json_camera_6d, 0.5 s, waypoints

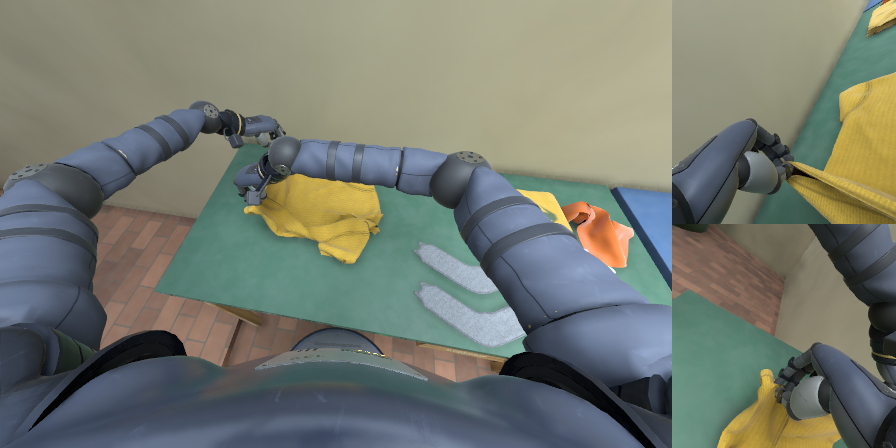R -214 -61 604, -10 50 86, -92 -37 11, 0, tips 16 45 122, 21 58 125, 4 55 124, -13 51 122, -28 54 109. L -183 -243 718, 22 37 90, -76 65 -8, 0, tips 16 -46 122, 21 -57 126, 4 -55 124, -12 -51 122, -28 -53 110. Base. Head 3 58. Camera 1409, 0 -53 -85
{"right": {"position": [-0.214, -0.061, 0.604], "rotation": [-0.369, 0.786, -0.496, -0.924, -0.366, 0.108], "gripper": 0.000, "thumb": [0.016, 0.045, 0.122], "index": [0.021, 0.058, 0.125], "middle": [0.004, 0.055, 0.124], "ring": [-0.013, 0.051, 0.122], "little": [-0.028, 0.054, 0.109]}, "left": {"position": [-0.183, -0.243, 0.718], "rotation": [0.616, 0.666, -0.422, -0.756, 0.650, -0.078], "gripper": 0.000, "thumb": [0.016, -0.046, 0.122], "index": [0.021, -0.057, 0.126], "middle": [0.004, -0.055, 0.124], "ring": [-0.012, -0.051, 0.122], "little": [-0.028, -0.053, 0.110]}, "base": [0.000, 0.000, 0.000], "head": [0.052, 1.014]}

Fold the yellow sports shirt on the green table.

{"right": {"position": [-0.236, -0.051, 0.628], "rotation": [-0.380, 0.786, -0.488, -0.922, -0.368, 0.124], "gripper": 0.000, "thumb": [0.017, 0.057, 0.116], "index": [0.020, 0.046, 0.121], "middle": [0.004, 0.052, 0.122], "ring": [-0.013, 0.051, 0.122], "little": [-0.028, 0.054, 0.109]}, "left": {"position": [-0.205, -0.233, 0.741], "rotation": [0.640, 0.651, -0.407, -0.742, 0.663, -0.106], "gripper": 0.000, "thumb": [0.017, -0.059, 0.116], "index": [0.020, -0.044, 0.121], "middle": [0.004, -0.052, 0.123], "ring": [-0.012, -0.051, 0.122], "little": [-0.028, -0.053, 0.110]}, "base": [0.000, 0.000, 0.000], "head": [0.049, 1.014]}
